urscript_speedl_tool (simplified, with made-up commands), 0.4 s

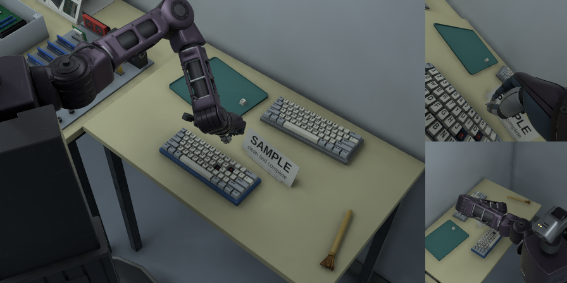R 14 1156 990, 0 100 0, 54 0 84, 4, tips 13 28 104, 13 52 105, 6 38 54, -8 35 48, -18 34 44. Base. Camera 1260, -2 76 65, 100 2 0

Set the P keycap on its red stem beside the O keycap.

speedl(in_tool([-0.072, -0.079, 0.103, 0.00, 0.01, 0.29]), a=5)
rq_move(255)
set_thumb([0.000, 0.000, 0.000])
set_index([0.000, 0.000, 0.000])
set_middle([0.000, 0.000, 0.000])
set_ring([0.000, 0.000, 0.000])
set_little([0.000, 0.000, 0.000])
set_base([0.000, 0.000, 0.000])
